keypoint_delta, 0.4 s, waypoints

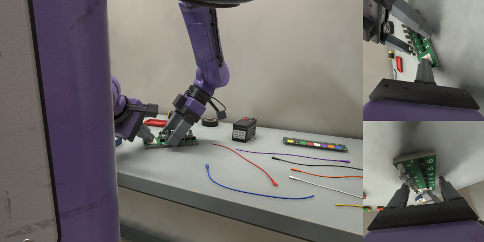R -29 213 667, -56 82 -15, 25 0 -97, 76. L -89 210 649, 39 66 64, -35 75 -56, 0. Camera 236, 0 25 97, 100 -1 0

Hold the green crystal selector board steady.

R500501502501500499501499499 L500517501499502497499502497
